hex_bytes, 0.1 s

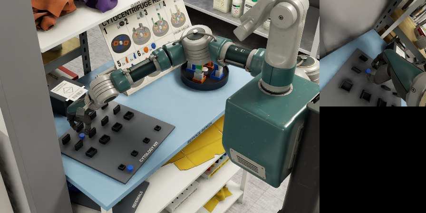R -270 1060 1156, 0 100 -2, -87 1 49, 18, tips 15 24 124, 15 70 126, 6 43 75, -10 41 66, -21 40 59. Base. Camera 1113, 0 64 77, 100 0 0

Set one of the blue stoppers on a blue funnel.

7FB800813800800800CF9800800800800800800800800800800800800800800800800800800
